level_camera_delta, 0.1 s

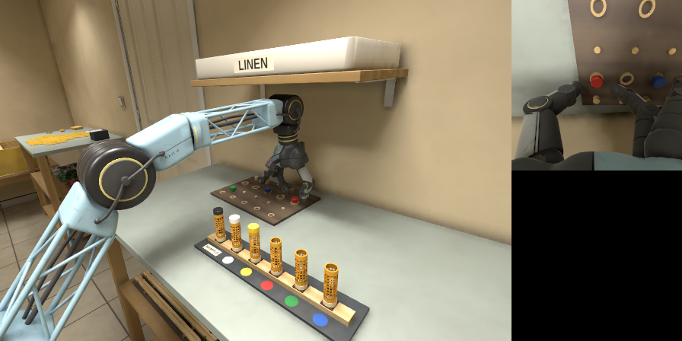R 110 359 794, 12 98 13, -65 -2 76, 48, tips 0 -37 176, 30 125 157, 0 35 178, -30 125 157. Camera 416, -2 33 94, 100 5 0

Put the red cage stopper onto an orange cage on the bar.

R500503500500500500499t500500500i500500500m500500500r500500500
